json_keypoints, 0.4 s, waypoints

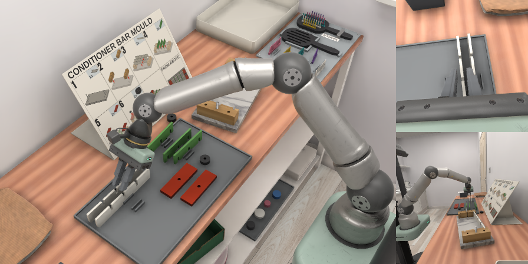R 582 372 90, 2 58 -81, 100 -4 0, 16. Camera -25 836 1062, 41 -55 -72, -80 -60 0
{"arm": {"points": [579.6, 302.2, 187.9, 563.9, 372.7, 90.3, 600.3, 371.4, 90.3]}}

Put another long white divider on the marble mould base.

{"arm": {"points": [581.9, 321.1, 139.6, 562.9, 390.8, 42.0, 599.3, 391.2, 42.0]}}
